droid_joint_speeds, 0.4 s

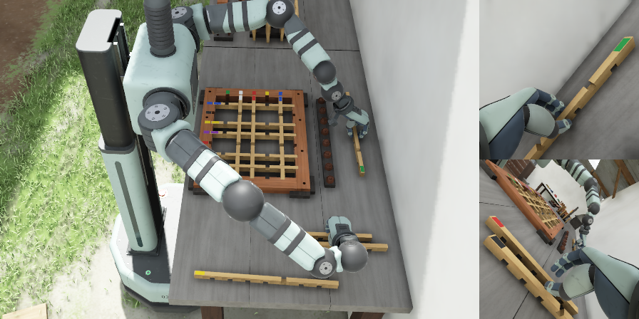R joints 96 49 28 48 -48 -80 -80, 515 -350 55, -1 27 -96, 0 96 27, 17, tips 13 24 104, 20 54 105, 5 55 106, -8 34 55. L joints 103 8 51 74 43 13 -21, 634 63 16, 2 0 -100, -100 1 -2, 8, tips 13 -29 104, 19 -50 105, 5 -50 105, -8 -34 55. Torso joints 636. Base. Camera 292 -1046 1160, -2 65 -76, 100 4 1

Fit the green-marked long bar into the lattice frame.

[0.00, 0.00, 0.00, 0.00, 0.00, 0.00, 0.00, 0.79, 0.000, 0.000, 0.000, 0.000, 0.000, 0.000, 0.000, 0.000, 0.000, 0.000, 0.000, 0.000, 0.07, 0.02, 0.02, 0.04, 0.05, -0.04, 0.02, 1.00, 0.006, -0.028, -0.020, -0.003, 0.019, -0.009, -0.002, 0.020, -0.010, 0.000, 0.000, -0.003, 0.000, 0.000, 0.000, 0.000]
